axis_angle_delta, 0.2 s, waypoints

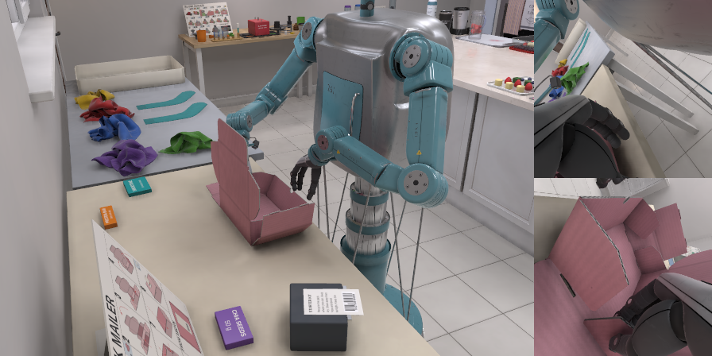R 434 -109 40, 46 0 -89, 2 100 1, 0, tips 12 40 123, 23 51 125, 5 52 124. L 256 14 56, 21 0 -98, 0 100 0, 51, tips 15 -14 124, 21 -80 125, 4 -80 125. Base. Camera 890 1107 718, -38 -81 -44, -90 44 -3

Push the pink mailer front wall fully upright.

right position: 0.0 0.0 -1.0; rotation: -0.34 0.93 0.13 1.0; thumb: 0.6 2.6 -1.2; index: -0.4 -1.6 -0.8; middle: 0.0 -0.7 -0.4
left position: 0.2 0.0 0.0; rotation: -0.04 0.88 -0.46 0.1; gripper: 5.2; thumb: 0.0 0.1 0.0; index: 0.0 0.0 0.0; middle: 0.0 0.0 0.0
base: 0.0 0.0 0.0
